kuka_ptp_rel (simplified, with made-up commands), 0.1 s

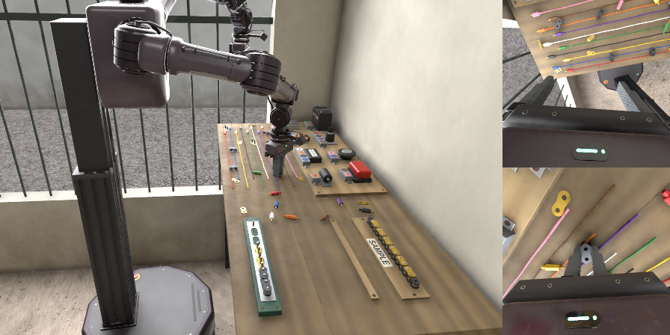R joints 81 14 -108 76 -68 -4 20, 495 -47 14, 0 0 -100, -74 -67 0, 17. L joints 148 55 -139 118 -78 27 -59, 418 292 289, 0 0 -100, -36 -93 0, 110. Torso joints 810. Base. Camera 158 -1169 596, 19 88 -44, 98 -20 2

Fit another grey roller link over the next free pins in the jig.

R: PTP_REL {A1 0.52, A2 0.29, A3 0.36, A4 0.66, A5 -0.58, A6 0.15, A7 0.31}
R: GRIP(0.0)
